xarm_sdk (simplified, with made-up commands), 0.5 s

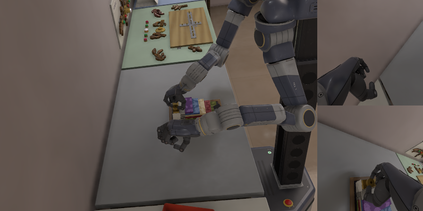R 442 70 60, 0 1 -100, 83 -56 0, 11, tips 17 28 106, 18 65 108, 6 44 65, -10 40 58, -21 40 53. L 468 438 192, 53 10 -84, -82 29 -49, 18, tips 17 -24 107, 17 -70 108, 6 -44 74, -10 -40 66, -21 -39 60. Base. Camera 390 1211 944, 9 -80 -60, -99 -1 -14
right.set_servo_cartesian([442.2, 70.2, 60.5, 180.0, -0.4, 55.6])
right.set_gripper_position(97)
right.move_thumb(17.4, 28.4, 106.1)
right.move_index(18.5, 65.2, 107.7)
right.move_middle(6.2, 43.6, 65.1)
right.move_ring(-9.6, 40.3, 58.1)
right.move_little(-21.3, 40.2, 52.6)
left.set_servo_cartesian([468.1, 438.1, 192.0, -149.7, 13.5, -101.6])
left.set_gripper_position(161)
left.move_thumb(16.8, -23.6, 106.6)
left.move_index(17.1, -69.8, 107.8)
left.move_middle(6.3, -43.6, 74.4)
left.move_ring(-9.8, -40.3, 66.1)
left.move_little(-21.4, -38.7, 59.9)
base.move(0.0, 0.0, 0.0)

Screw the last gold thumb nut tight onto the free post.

right.set_servo_cartesian([442.3, 70.6, 60.9, 179.9, -0.1, 67.5])
right.set_gripper_position(146)
right.move_thumb(17.2, 24.4, 106.7)
right.move_index(17.9, 68.0, 108.0)
right.move_middle(6.7, 43.5, 66.2)
right.move_ring(-10.1, 39.8, 58.6)
right.move_little(-20.8, 39.7, 53.1)
left.set_servo_cartesian([468.2, 437.7, 192.0, -149.7, 13.5, -101.6])
left.set_gripper_position(164)
left.move_thumb(16.9, -23.7, 106.8)
left.move_index(16.9, -69.4, 107.0)
left.move_middle(6.3, -43.8, 73.8)
left.move_ring(-9.9, -40.2, 65.7)
left.move_little(-21.0, -38.8, 59.5)
base.move(-0.1, 0.1, 0.0)
